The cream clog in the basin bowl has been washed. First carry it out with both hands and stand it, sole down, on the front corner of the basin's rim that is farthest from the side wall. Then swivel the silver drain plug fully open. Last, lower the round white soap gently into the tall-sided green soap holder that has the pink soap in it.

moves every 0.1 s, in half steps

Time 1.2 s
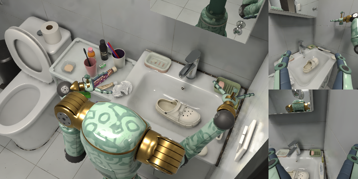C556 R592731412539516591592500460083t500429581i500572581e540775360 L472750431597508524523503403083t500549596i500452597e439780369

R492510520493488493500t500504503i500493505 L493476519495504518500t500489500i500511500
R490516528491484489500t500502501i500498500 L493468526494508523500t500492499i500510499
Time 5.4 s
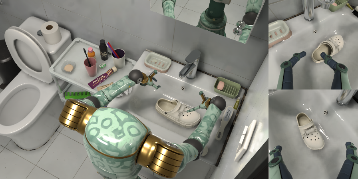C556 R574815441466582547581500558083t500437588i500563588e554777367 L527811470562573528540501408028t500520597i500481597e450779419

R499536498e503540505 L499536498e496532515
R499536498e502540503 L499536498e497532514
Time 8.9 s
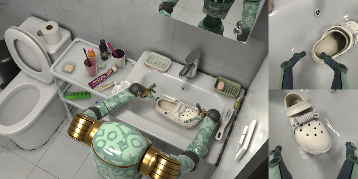C556 R574841441466582547581500558083t500437588i500563588e555807367 L527837470562573527540501408028t500520597i500481597e448806423

hold
hold
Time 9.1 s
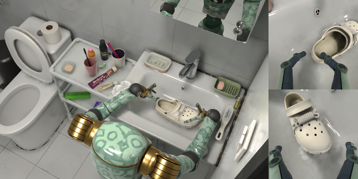C556 R574841441466582547581500558083t500437588i500563588e555807367 L527837470562573527540501408028t500520597i500481597e449808421

hold
R499506498 L502506499
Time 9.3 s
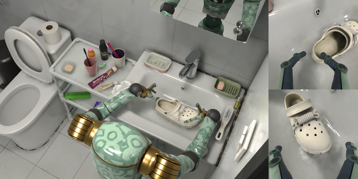C556 R574841441466582547581500558083t500437588i500563588e555807367 L527837470562573528540501408028t500520597i500481597e449808421

R499516496 L504514499
R501530494 L511526502499500498500
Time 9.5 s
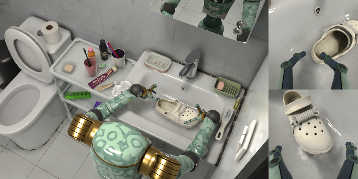C556 R574844441467582547581500558083t500437588i500563588e555808367 L528840470562573527540500408028t500520597i500481597e450808421

R502542496499500498500 L514536503
R500550500 L514544503
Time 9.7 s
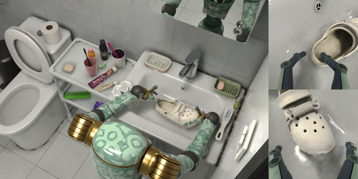C556 R575849441467582547581500558083t500437588i500563588e555807367 L529844471563573527540500408028t500520597i500481597e452808420

R498550501 L514548503t500495500i500505500
R495542503 L508542502
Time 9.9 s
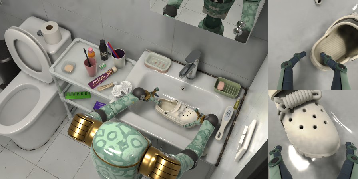C556 R575855441467582547581500558083t500437588i500563588e554807369 L531850471563573527540500408024t500518597i500483597e455808420

R493530504t500505504i500497502 L504530499t500495500i500505500
R493518504 L502520499t500495500i500505500
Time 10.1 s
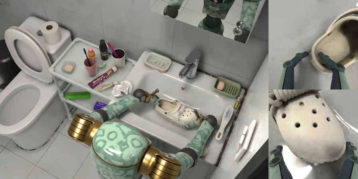C556 R574858442467582547581500558083t500439589i500562589e554806371 L531853472563573527540500408018t500515597i500486597e456808420

R495510503t500505503 L499512498t500495500i500505500
Rt500507504 L499504498t500495500i500505500
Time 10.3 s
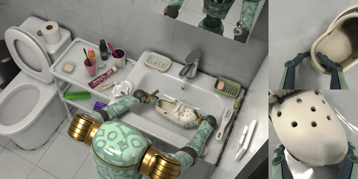C556 R574859442467582547581500558083t500442591i500561589e554806372 L531854472563573527540500408012t500511597i500488597e457808420

Lt500495500i500506500
Lt500495500i500506500
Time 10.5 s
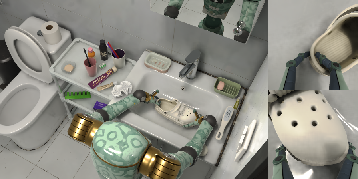C556 R574859442467582547581500558083t500445593i500561589e554806372 L532854472563573527540500408008t500509597i500490598e457808420

Rt500506503i500486507 Lt500495500i500501500
Rt500516505i500470510 Li500500499
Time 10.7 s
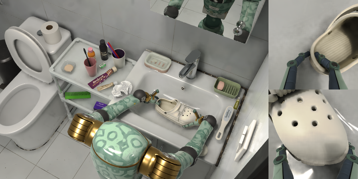C556 R574859442467582547581500558083t500445593i500558591e554805372 L532854472563573527540500408007t500507597i500489598e457808420

Rt500526506i500457508 Lt500491495i500517492
Rt500526506i500463506 Lt500484490i500530481
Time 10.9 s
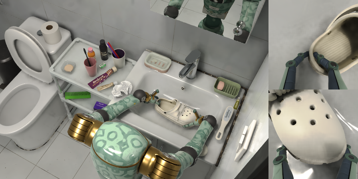C556 R574859442467582546581500558083t500446594i500552593e554805372 L532854472563573527540500408005t500505596i500489598e457808420

Rt500536506i500457505 Lt500480485i500537471
Rt500537506i500459505
Li500534473
R496498501 Li500533474
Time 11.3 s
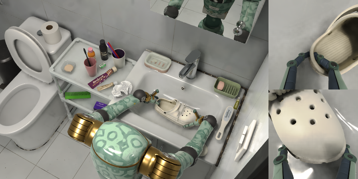C556 R574859442467582546581500558083t500447594i500552594e554805372 L531854472563573527540500408003t500504596i500491597e457808420

R496492501 L498492497
R493484500 L496482498
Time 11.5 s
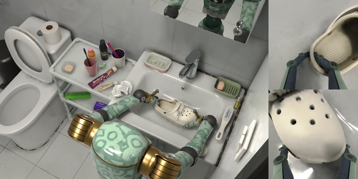C556 R574858442467582546581500559083t500447595i500552594e554806372 L531854472563573527540500408003t500504595i500491597e457808420

R487468502 L491466497e490500499
R479450504 L482452498e479500502
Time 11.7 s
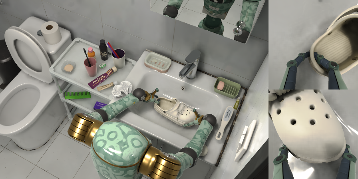C556 R573855442467582546581500559083t500447595i500552594e553807370 L530850472563573527540500408003t500504595i500490597e455808420

R467432505 L471434500e465496509
R458422506 L462422501e457492514
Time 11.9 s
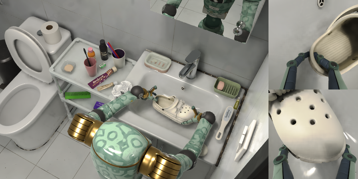C556 R571851443467582546581500559083t500447595i500552594e552808368 L528846472563573527540500408003t500504595i500490597e451808421

R451414506t500536505i500460505 L455414501e453488517
R447412504 L451414502e453484517
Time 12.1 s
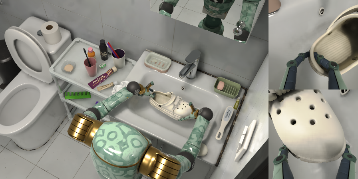C556 R565840443467582546581500559083t500447595i500552594e550810367 L523835473563573528540500408003t500504595i500490597e446807422

R441418498 L445420496e448482513
R434430491 L438430486e444484506
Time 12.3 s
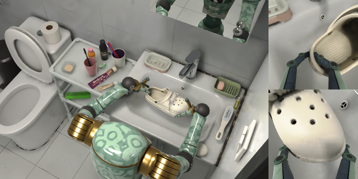C556 R559831443467582546581500559083t500447595i500552594e549811367 L517827473563573528540500408003t500504595i500490597e440805423

R426446479t500537505i500461505 L430446474
R420462469 L424462464
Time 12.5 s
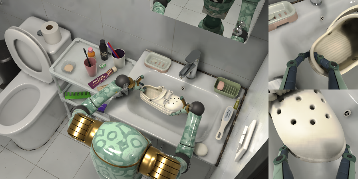C556 R552825441467582546581500559083t500447595i500552594e546812366 L509821471563573528540500408003t500504595i500490597e433804423

R413474459 L415474455
R410482454 L412482450
